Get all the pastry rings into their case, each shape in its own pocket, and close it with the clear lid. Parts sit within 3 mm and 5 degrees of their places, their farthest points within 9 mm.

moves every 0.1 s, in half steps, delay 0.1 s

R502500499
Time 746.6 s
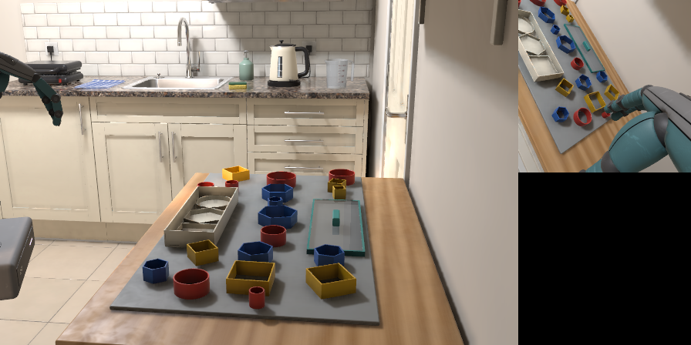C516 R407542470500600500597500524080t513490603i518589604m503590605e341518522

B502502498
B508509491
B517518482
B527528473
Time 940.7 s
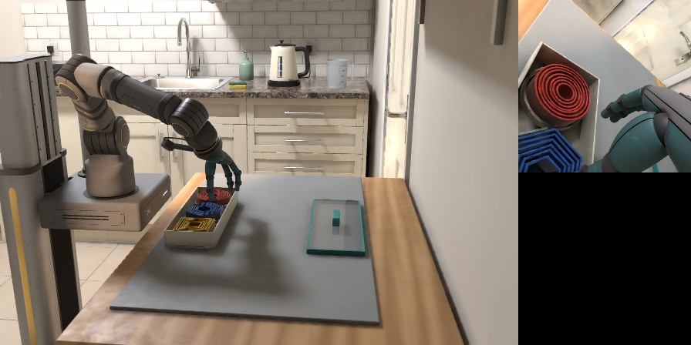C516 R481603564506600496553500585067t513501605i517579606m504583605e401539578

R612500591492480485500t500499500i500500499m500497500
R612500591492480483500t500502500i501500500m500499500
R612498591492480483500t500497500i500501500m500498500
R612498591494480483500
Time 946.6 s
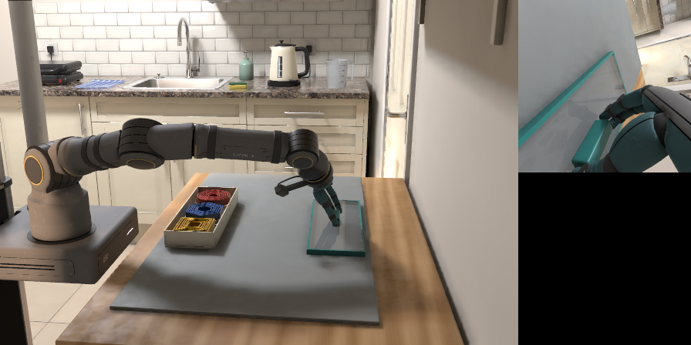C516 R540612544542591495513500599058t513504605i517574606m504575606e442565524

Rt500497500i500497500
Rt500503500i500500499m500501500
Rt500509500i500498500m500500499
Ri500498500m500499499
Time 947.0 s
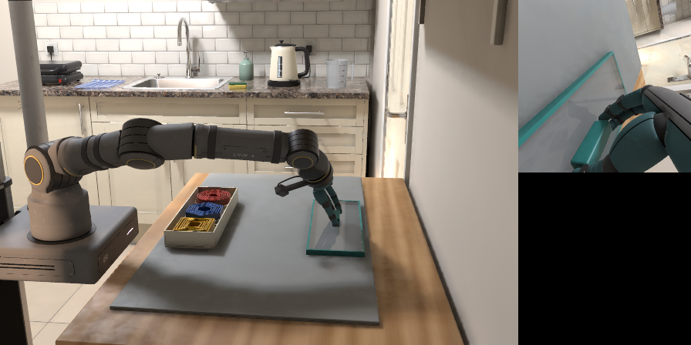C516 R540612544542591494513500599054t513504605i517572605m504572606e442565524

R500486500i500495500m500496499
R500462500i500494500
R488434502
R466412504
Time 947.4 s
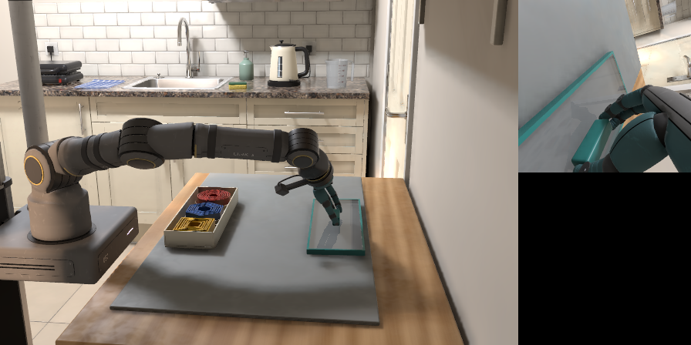C516 R540610544542591494513500599052t513507605i517572605m504572605e442564524

R436414506
R401436511
R373464514
R355486517
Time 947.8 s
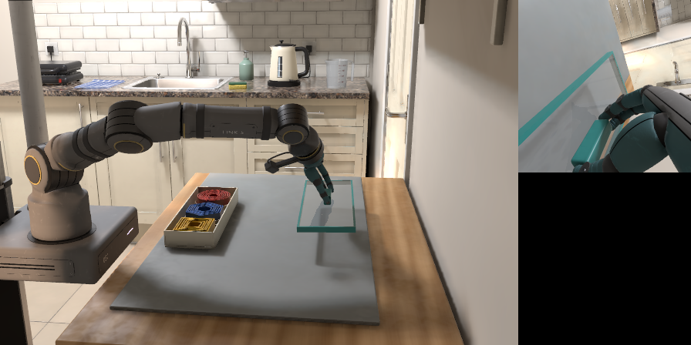C516 R533599545542591494513500599052t513507605i517571606m504572605e435554520

R349496517
R347502518
R349502519e369440482
R349504519e370450490
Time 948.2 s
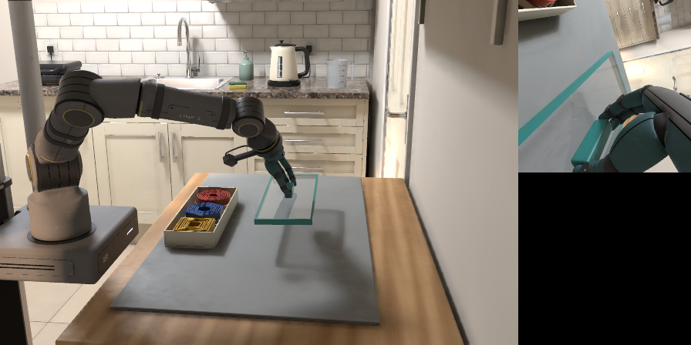C516 R512596548542590494513500599052t513507605i518571606m504571605e415540513

R349502519
R349502517
R355502516500498502500
R365504515
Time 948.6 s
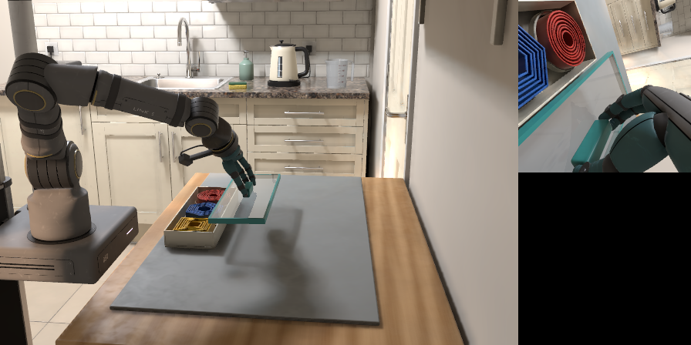C516 R489597550542590494513500599052t513507605i518571606m504571605e394533512

R389508514
R417516511
R448518507
hold
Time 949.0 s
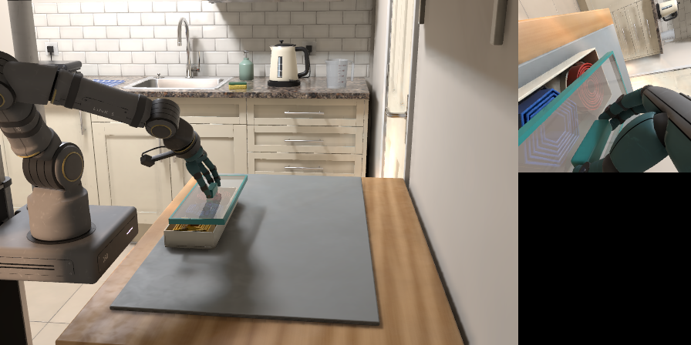C516 R469599553542591494513500599052t513507605i518571606m504571605e375533513

R490506501
hold
hold
hold
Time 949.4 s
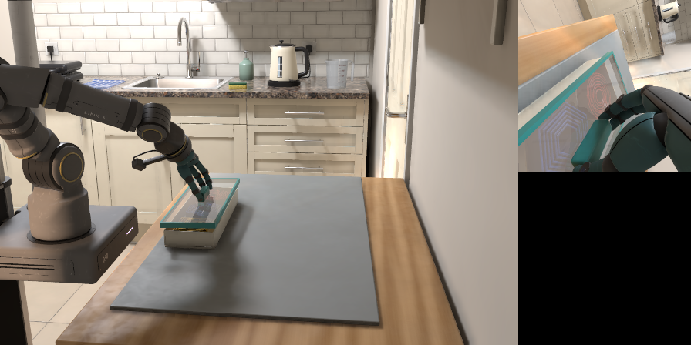C516 R467600553542591495513500599052t513507605i518571606m504571605e374533513

R502504502501500504500
R502508504501500506500
R502512504
R502512502
R502508500
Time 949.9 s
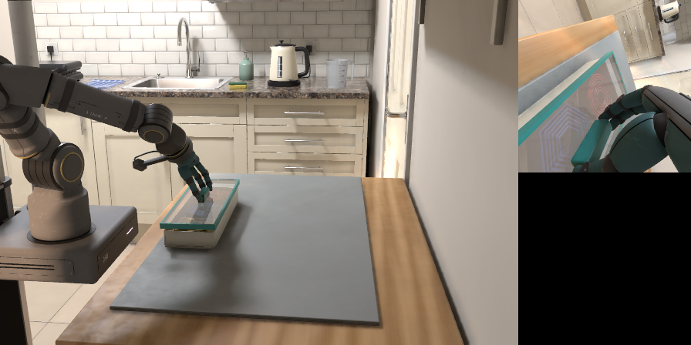C516 R467601554540592495513500599052t513507605i518571606m504571605e376533513

hold
hold
hold
R502502500
R502504500
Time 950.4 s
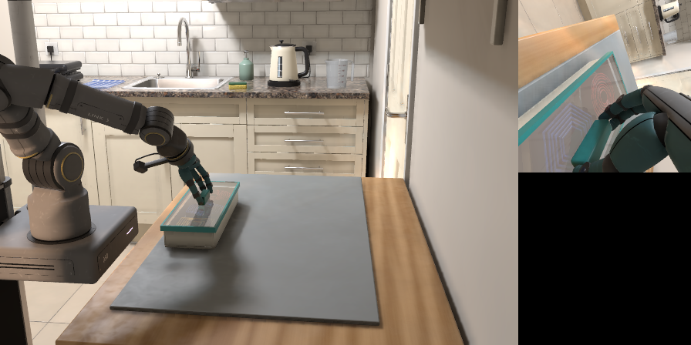C516 R467602554539592495513500599052t513507605i518571606m504571605e376533513

R502506500
R500508500
R500510500
R500512500
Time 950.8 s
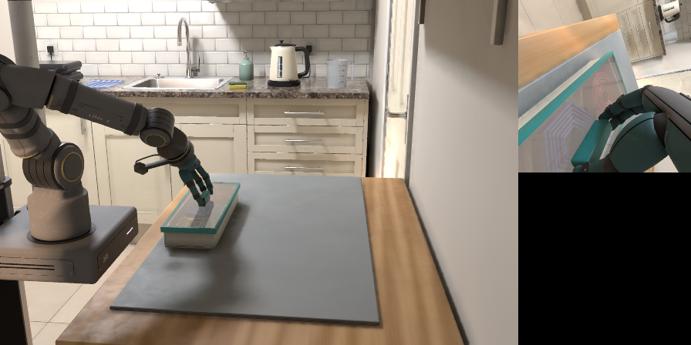C516 R467603554539592495513500599052t513507605i518571606m504571605e377533512

R502512500
R502512500
R502510500
R500508498
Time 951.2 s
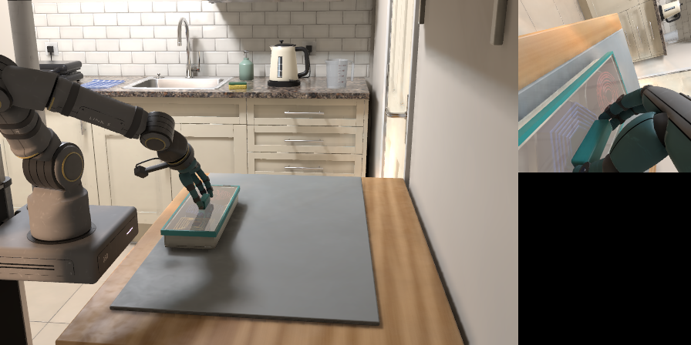C516 R467605554540592495512500599052t513506605i517571606m504571605e378533512

hold
R500506498498500502500
hold
hold
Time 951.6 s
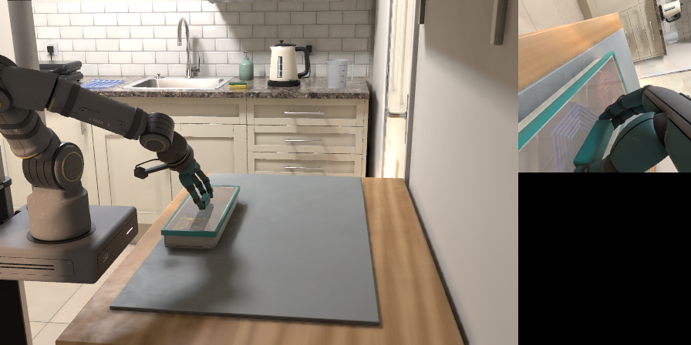C516 R467605554540592495513500599052t512506605i517571605m503571605e377533512

hold
Rt501506500i500497500m500498501
R502504498t500502500i500499500m500499500
R502502498t500499500i500501500m500501500
Rt500498500i500501500
R502498500t500498500i500502500m500502500
R502492500t500497500i500503500m500503500
R502470500t500494500i501507500m500507500e488492514
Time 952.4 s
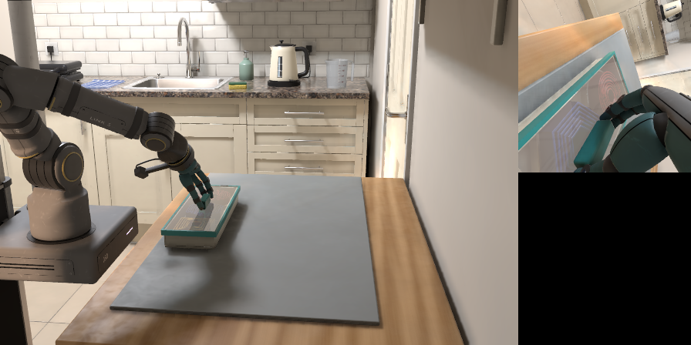C516 R467605554539592494512501599056t511504605i516573605m503573605e378533512

R501444496t501494500i501507500m500507500e478492517
R500418486e468494518
R497402474e464498515
R496406470e467500510
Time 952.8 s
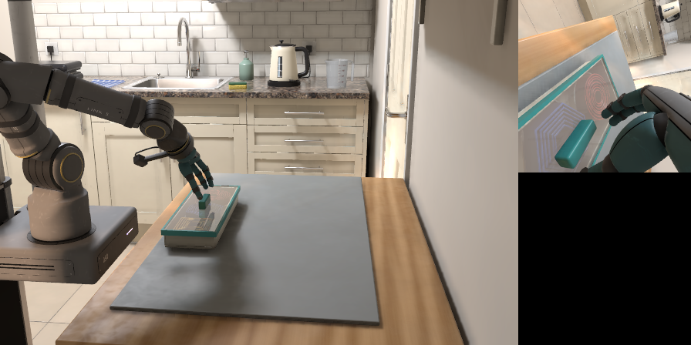C516 R467595552539592494513501599069t512498605i517580605m503580605e374532515

R496420472e475500507
R498448482
R501472490
hold
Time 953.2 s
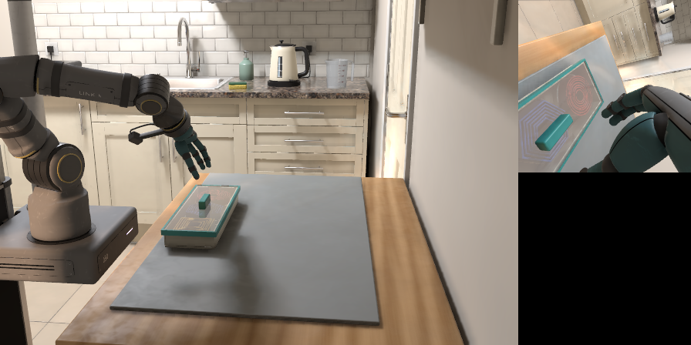C516 R466585549539592494513501599070t512498605i517580605m503580605e371532515

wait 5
R502502498
hold
hold
R502500500
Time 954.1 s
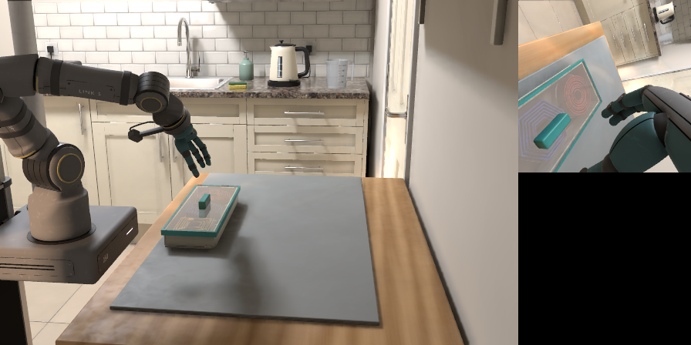C516 R466585549539592494513501599070t512498605i517580605m503580605e371532515

hold
hold
hold
hold
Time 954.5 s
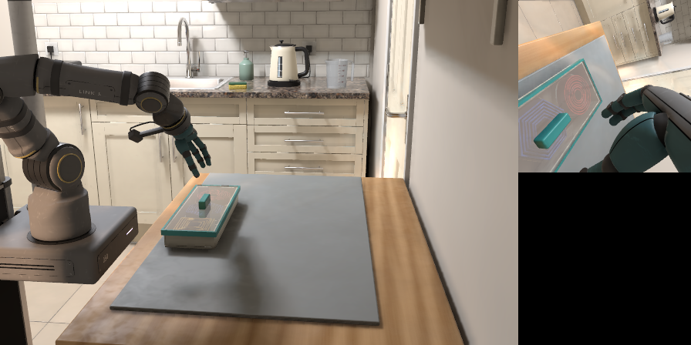C516 R466585549539592494513501599070t512498605i517580605m503580605e371532515

hold
hold
hold
hold
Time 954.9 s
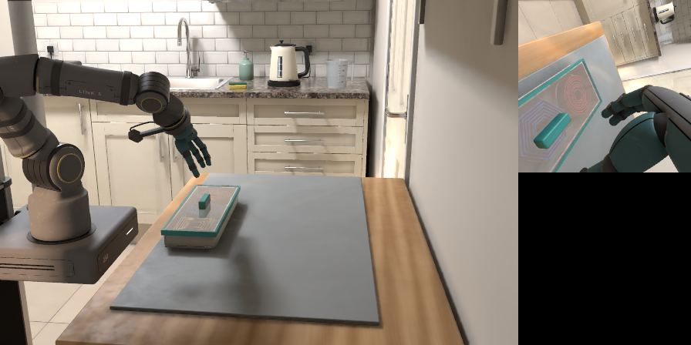C516 R466585549539592494512501599070t512498605i517580605m503580605e371532515

done
